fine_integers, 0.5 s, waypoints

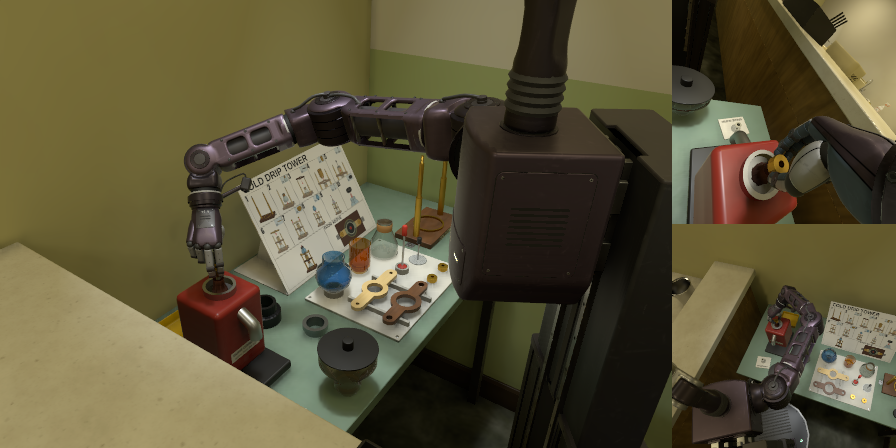R 529 -206 255, -1 0 -100, -18 98 0, 18, tips 12 23 104, 20 53 105, 5 53 105, -8 34 48, -18 34 43. Base. Camera 241 658 860, 6 -86 -50, -100 -7 0
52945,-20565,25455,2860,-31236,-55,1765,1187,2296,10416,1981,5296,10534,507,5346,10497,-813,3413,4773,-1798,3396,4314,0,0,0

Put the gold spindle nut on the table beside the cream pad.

52542,-18449,26636,1145,-31357,87,295,1488,3694,10016,1838,4441,10261,507,4744,10296,-819,3425,4749,-1798,3496,4314,7,14,4
